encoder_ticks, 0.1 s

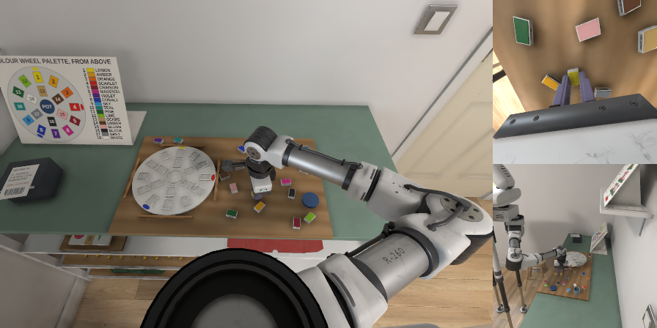R joints 78 82 -104 126 76 -83 -43, 604 -86 33, 0 1 -100, 100 6 0, 18. Torso joints 684. Base. Head -7 53. Camera 244 -9 667, 60 -7 -80, -12 -99 0
2931,2984,863,3482,2908,1104,1557,18,684,0,0,2048,1969,2652

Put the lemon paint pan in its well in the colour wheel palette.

2931,2989,872,3486,2916,1099,1558,0,684,0,0,2048,1970,2652
